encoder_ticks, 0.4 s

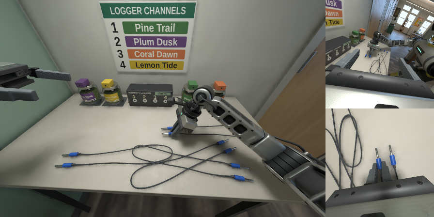R joints 51 22 -49 97 -109 94 -38, 437 -24 845, -5 42 -91, 99 11 0, 13. L joints 21 46 31 110 -52 97 -27, 343 285 1113, 20 -96 -19, -97 -22 11, 110. Torso joints 345. Base. Camera 126 5 1229, 78 5 -63, 6 -100 0
2626,2300,1487,3156,805,3118,1613,13,2287,2576,2399,3301,1455,3157,1740,110,345,0,0,2048

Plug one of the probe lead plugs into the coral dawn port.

2645,2357,1543,3207,807,3140,1760,0,2287,2576,2399,3301,1456,3157,1739,110,345,0,0,2048
